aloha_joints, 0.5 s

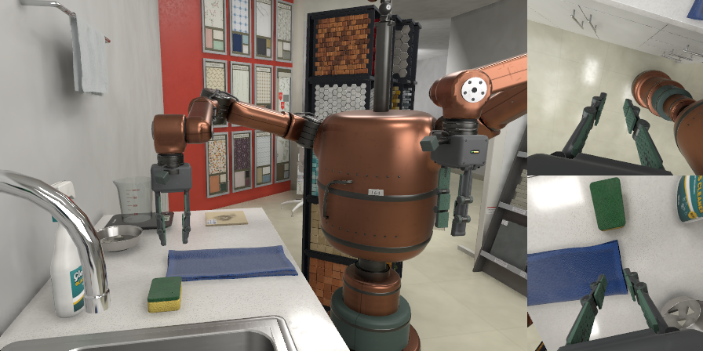R joints 100 59 -94 83 107 -79 -9, 690 -294 94, 0 0 -100, 77 -64 0, 40. L joints 139 84 -123 129 118 -73 10, 463 298 182, 0 0 -100, -72 -70 0, 40. Torso joints 384. Camera 1275 392 421, -80 -56 -19, -57 82 0
[2.433, 1.475, -2.153, 2.256, 2.063, -1.276, 0.178, 0.29, 1.748, 1.038, -1.645, 1.456, 1.873, -1.382, -0.158, 0.29, 0.384]

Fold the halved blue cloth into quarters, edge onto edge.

[2.432, 1.473, -2.154, 2.256, 2.062, -1.274, 0.179, 0.29, 1.682, 1.007, -1.687, 1.470, 1.839, -1.286, -0.084, 0.29, 0.384]
